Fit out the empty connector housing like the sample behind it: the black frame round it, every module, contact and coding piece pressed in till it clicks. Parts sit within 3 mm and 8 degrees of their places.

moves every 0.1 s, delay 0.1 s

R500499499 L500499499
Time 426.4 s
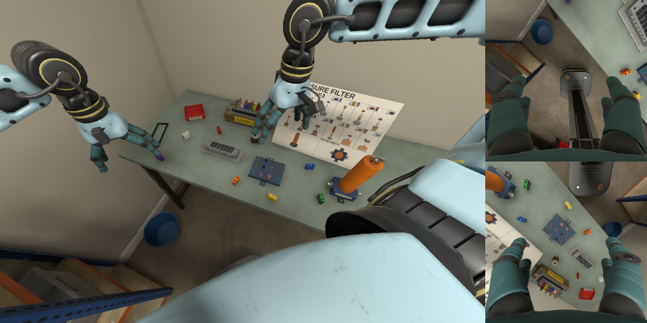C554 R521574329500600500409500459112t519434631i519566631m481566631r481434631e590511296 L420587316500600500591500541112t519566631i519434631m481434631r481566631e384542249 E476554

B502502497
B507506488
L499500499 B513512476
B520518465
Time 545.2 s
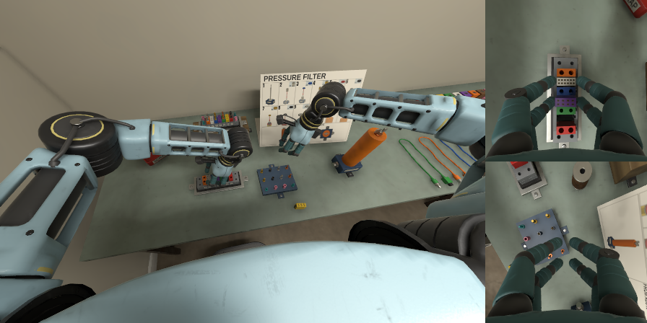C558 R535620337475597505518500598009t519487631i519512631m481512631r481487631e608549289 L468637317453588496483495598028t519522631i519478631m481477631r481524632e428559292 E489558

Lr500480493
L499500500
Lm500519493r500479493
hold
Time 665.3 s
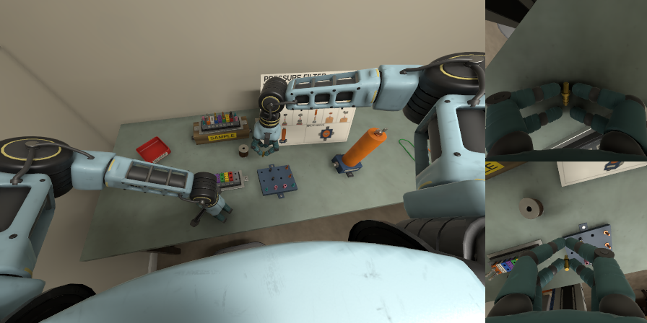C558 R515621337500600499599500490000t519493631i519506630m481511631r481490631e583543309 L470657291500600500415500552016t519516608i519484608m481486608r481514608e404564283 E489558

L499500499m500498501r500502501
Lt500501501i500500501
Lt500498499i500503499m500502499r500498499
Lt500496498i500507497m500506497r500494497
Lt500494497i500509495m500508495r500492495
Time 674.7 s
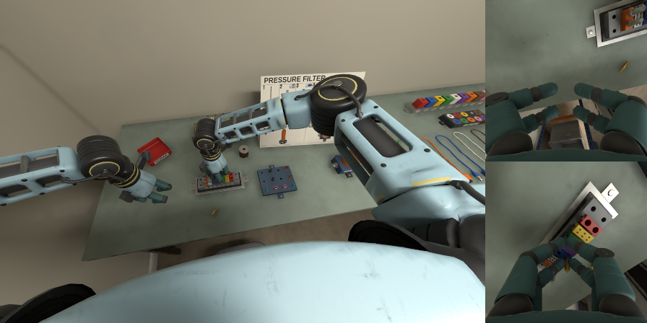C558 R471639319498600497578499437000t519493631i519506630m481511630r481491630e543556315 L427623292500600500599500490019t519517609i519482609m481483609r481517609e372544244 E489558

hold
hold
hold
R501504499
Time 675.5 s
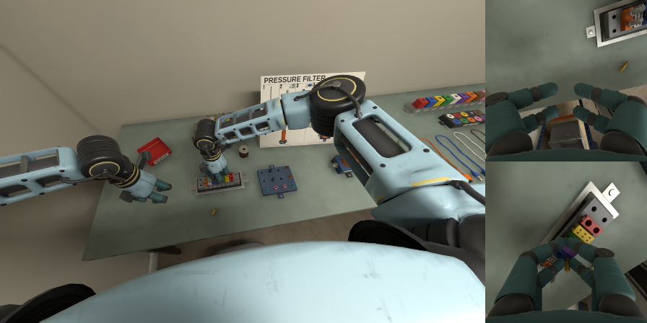C558 R471640319498600497578499437000t519493631i519506630m481512630r481491630e543556315 L427623292500600500599500490019t519517609i519482609m481483609r481517609e372544244 E489558

hold
hold
R501503499
hold
hold
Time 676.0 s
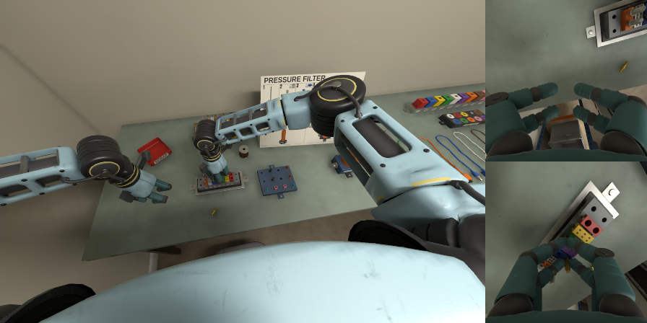C558 R471640319498600497578499437000t519493631i519506630m481512630r481491630e543556315 L427623292500600500599500490019t519517609i519482609m481483609r481517609e372544244 E489558

R501501499
R501500499
R501498499
R501497499
R501497499
R501498499500500500500
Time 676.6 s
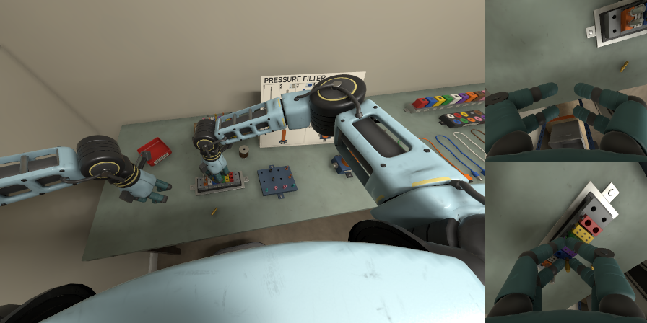C558 R471640319499600497578499437000t519493631i519506630m481512631r481491630e543556315 L427623292500600500599500490019t519517609i519482609m481483609r481517609e372544244 E489558

hold
hold
hold
Rt500499499i500500499m500497499r500502499
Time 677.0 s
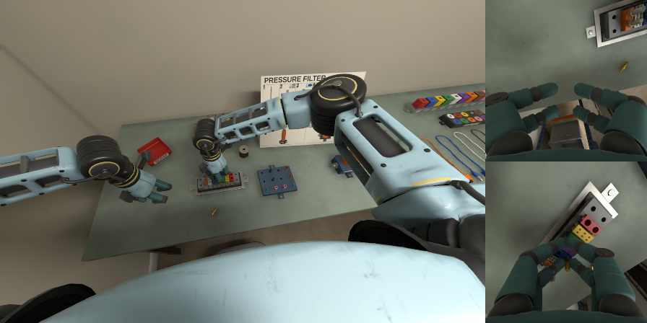C558 R471639319499600497578499437000t519493631i519506630m481512631r481491630e543556315 L427623292500600500599500490019t519517609i519482609m481483609r481517609e372544244 E489558

Rt500495500i500506500m500501500r500497500
Rt500492501i500509501m500504501r500494501
Rt500493501m500504500r500494501
hold
Rr500498500
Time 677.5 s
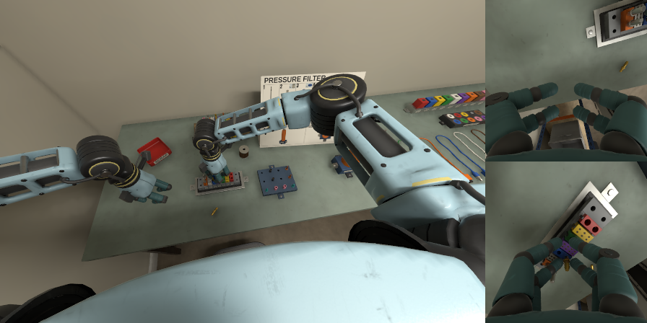C558 R471639319499600497578499437013t519485631i519514631m481515631r481486631e543556315 L427623292500600500599500490019t519517609i519482609m481483609r481517609e372544244 E489558

hold
Ri500501500
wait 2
R501487499
R503473500500499500500 L503500498
R512459504500496500500 L515500495500503500500
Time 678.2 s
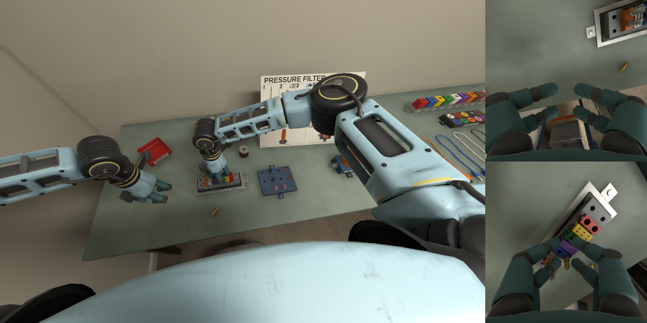C558 R471636319499600497578499438015t519484631i519516631m481516631r481484631e544554315 L427623292500600500599500490019t519517609i519482609m481483609r481517609e372544244 E489558

R524455509500491500500 L531499491500508501500
R537463516500484501500 L552499487500516501500
R547475522500477501500 L568501483500523500500
R553488525500471501500 L575511481500527500500e539498567
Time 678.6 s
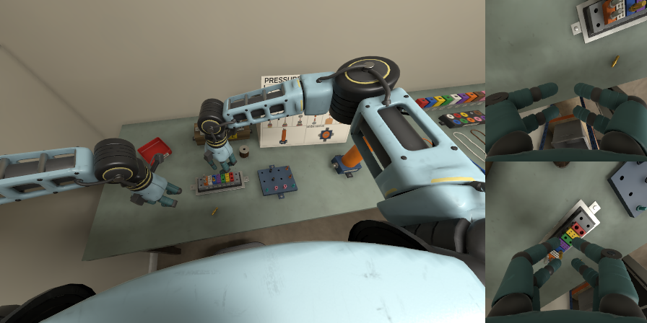C558 R479625322499600497585500447015t519484631i519516631m481516631r481484631e551548316 L438623289499600500598501479019t519517609i519482609m481483609r481517609e375543251 E489558

R554495526500469500500 L573524480500527499500e549505568
R550498523500471500500 L561542482500522499500e551521560
R544499520500476500500e524500496 L547557485500515499500e546533547
R535499515500483500500 L531563489500509499500e536540532
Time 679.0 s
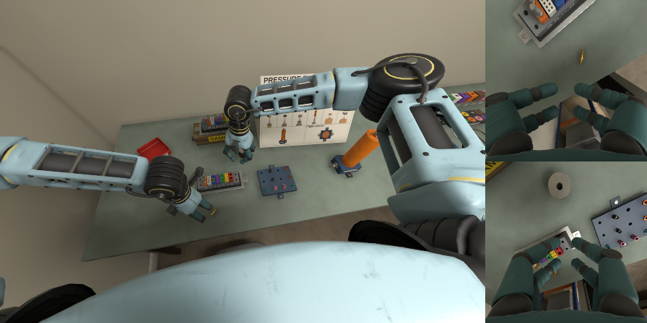C558 R494623331499600497597501476015t519484631i519516631m481516631r481484631e565547315 L459631284499600500589501454019t519517609i519482609m481483609r481517609e388544272 E489558

R526500511500489500500 L517560492e525537519
R516499506500494500500 L508549496
L503537497
L501522498
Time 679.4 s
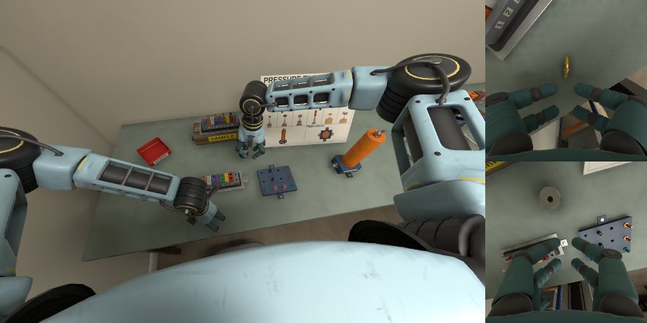C558 R502623334499600496599501489015t519484631i519516631m481516631r481484631e573546313 L465649282499600499586501449019t519517609i519482609m481483609r481517609e399556281 E489558

hold
hold
hold
hold
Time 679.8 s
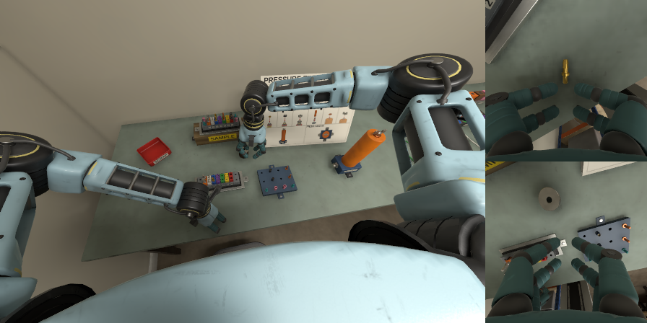C558 R503623335499600496599500489015t519484631i519516631m481516631r481484631e573546313 L465653282500600500586500449019t519517609i519482609m481483609r481517609e400559281 E489558

L500500499
hold
R499500499 L499500499
hold
L499500499
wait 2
L500503500500501500500
L499506500500503500500
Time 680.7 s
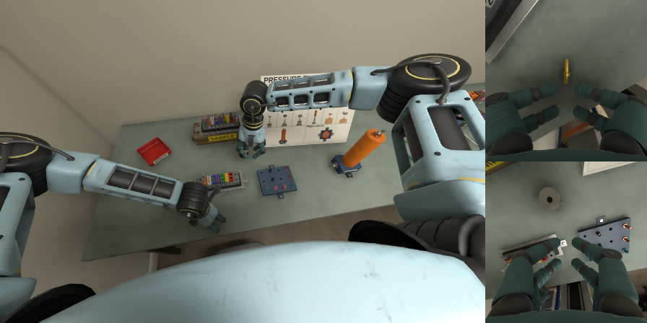C558 R503623335499600496599500489015t519484631i519516631m481516631r481484631e573546313 L465654282500600500586500449019t519517609i519482609m481483609r481517609e400559281 E489558

L499508501500504500500
L499509500
L500509500500502500500
L500509499
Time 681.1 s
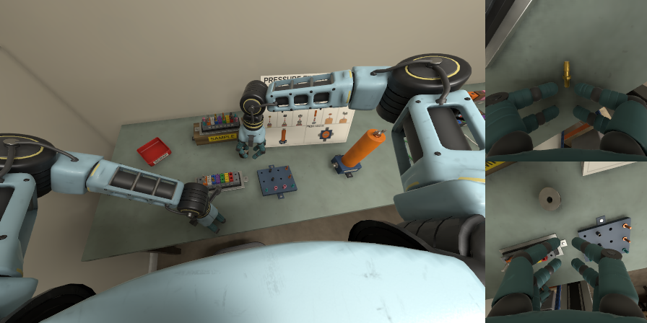C558 R503623335499600496599500489015t519484631i519516631m481516631r481484631e573546313 L465656282500600500584500446019t519517609i519482609m481483609r481517609e400560281 E489558

R500499498 L500508499
L500508499
L500507499
L500506499
